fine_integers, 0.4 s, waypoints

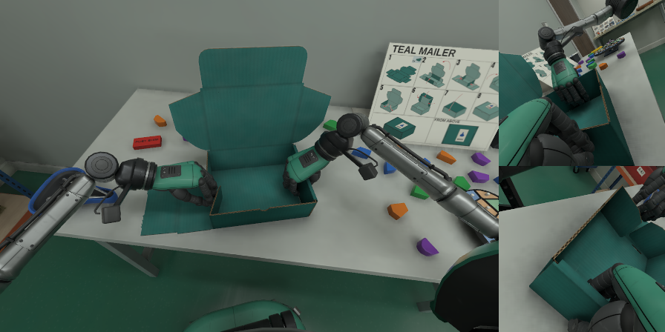R 404 -237 20, 3 -14 -99, -3 99 -14, 3, tips 17 37 124, 23 55 125, 4 54 124, -12 52 121, -27 55 110. L 394 11 63, -12 -41 -91, -6 91 -40, 0, tips 14 -39 125, 21 -51 126, 4 -50 125, -12 -51 121, -28 -53 109. Base. Head -13 44. Camera 132 -17 508, 61 -16 -78, -22 -97 3
40446,-23748,2040,-504,31067,-2121,283,1679,3683,12388,2260,5544,12459,427,5388,12383,-1210,5211,12074,-2713,5456,10954,39416,1091,6309,575,-29415,6252,0,1425,-3929,12463,2084,-5083,12577,420,-4996,12476,-1248,-5057,12130,-2774,-5295,10925,0,0,0,-2251,7671

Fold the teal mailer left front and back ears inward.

40280,-23922,657,-472,31196,-2158,0,2021,7392,10375,1982,3793,11696,442,4459,11925,-1181,4903,11900,-2724,5530,10946,36569,-4126,6154,-926,-30283,5309,0,1586,-4788,12173,2046,-4612,12390,419,-4713,12333,-1252,-5134,12135,-2790,-5342,10930,-1,29,-2,-2216,7666
